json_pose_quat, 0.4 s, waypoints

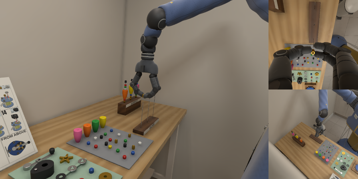R 687 -42 177, 0 0 -100, -88 -47 0, 5, tips 0 -16 158, 15 11 160, -15 13 160. Base. Camera 43 453 393, 81 -55 -22, -54 -84 7
{"arm": {"position": [0.687, -0.042, 0.177], "rotation": [0.000, 0.859, -0.513, 0.000], "gripper": 0.005, "thumb": [0.000, -0.016, 0.158], "index": [0.015, 0.011, 0.160], "middle": [-0.015, 0.013, 0.160]}, "base": [0.000, 0.000, 0.000]}

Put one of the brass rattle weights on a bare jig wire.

{"arm": {"position": [0.683, -0.042, 0.119], "gripper": 0.004, "thumb": [0.000, -0.015, 0.158], "middle": [-0.015, 0.012, 0.160]}}
